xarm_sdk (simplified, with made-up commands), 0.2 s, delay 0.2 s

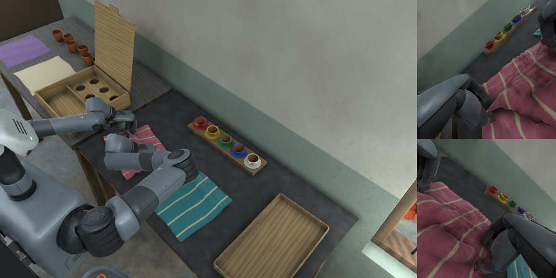R 523 38 817, 3 -2 -100, 90 -43 3, 29, tips 16 10 124, 24 57 125, 6 52 125, -13 52 121. L 617 217 818, 5 -3 -100, -90 44 -6, 10, tips 16 -27 124, 24 -55 125, 6 -52 125, -13 -52 121. Base. Camera -127 -663 1945, 58 36 -73, 53 -85 0
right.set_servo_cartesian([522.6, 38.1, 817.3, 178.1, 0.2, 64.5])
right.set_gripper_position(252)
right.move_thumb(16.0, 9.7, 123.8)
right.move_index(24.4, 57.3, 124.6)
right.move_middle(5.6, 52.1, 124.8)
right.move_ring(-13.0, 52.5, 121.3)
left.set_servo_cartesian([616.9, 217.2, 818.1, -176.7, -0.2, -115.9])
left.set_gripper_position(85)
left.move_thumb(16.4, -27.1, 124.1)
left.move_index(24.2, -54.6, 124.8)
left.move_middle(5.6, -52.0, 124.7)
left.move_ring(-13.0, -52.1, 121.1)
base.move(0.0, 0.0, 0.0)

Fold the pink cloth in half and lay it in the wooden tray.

right.set_servo_cartesian([528.6, 34.9, 815.2, 177.7, 0.3, 64.3])
right.set_gripper_position(62)
right.move_thumb(16.9, 15.6, 123.8)
right.move_index(24.1, 49.2, 124.7)
right.move_middle(5.6, 47.6, 124.8)
right.move_ring(-12.7, 48.0, 121.2)
left.set_servo_cartesian([621.1, 215.0, 815.1, -176.6, -0.2, -115.8])
left.set_gripper_position(0)
left.move_thumb(16.9, -38.3, 124.1)
left.move_index(23.5, -47.7, 124.5)
left.move_middle(5.6, -47.5, 124.7)
left.move_ring(-13.2, -48.6, 121.1)
